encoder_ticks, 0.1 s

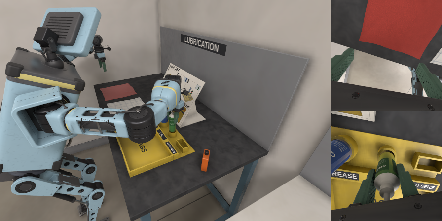R joints 121 49 -87 90 -89 94 -155, 562 -305 116, 0 0 -100, 28 -96 0, 35. L joints 107 79 -53 104 94 -115 26, 422 481 212, -1 0 -100, 0 -100 0, 110. Torso joints 380. Base. Camera 148 -901 629, 45 72 -53, 84 -54 -1
3422,2604,1059,3070,1036,3120,283,35,3261,2943,1447,3233,3118,737,2339,110,380,0,0,2048

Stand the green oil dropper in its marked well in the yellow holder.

3416,2606,1058,3073,1032,3115,284,0,3260,2943,1447,3233,3118,737,2339,110,380,0,0,2048
